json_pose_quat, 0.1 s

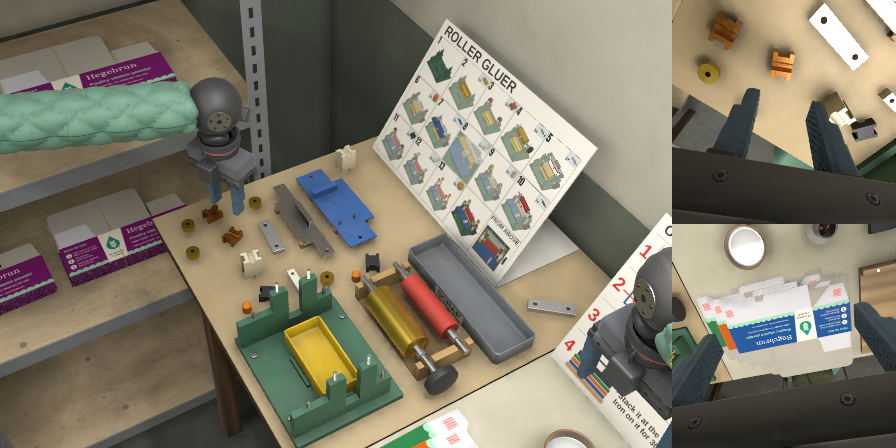R 752 2 303, 0 0 -100, 0 -100 0, 110. L 561 707 107, 0 -1 -100, 43 -90 1, 40. Base. Camera 226 -247 1103, 35 59 -73, 87 -49 1
{"right": {"position": [0.752, 0.002, 0.303], "rotation": [0.001, 1.000, 0.000, -0.001], "gripper": 0.110}, "left": {"position": [0.561, 0.707, 0.107], "rotation": [0.005, 0.975, 0.222, 0.000], "gripper": 0.040}, "base": [0.000, 0.000, 0.000]}

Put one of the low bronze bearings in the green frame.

{"left": {"position": [0.559, 0.756, 0.083], "rotation": [0.000, 0.990, 0.141, 0.001]}}
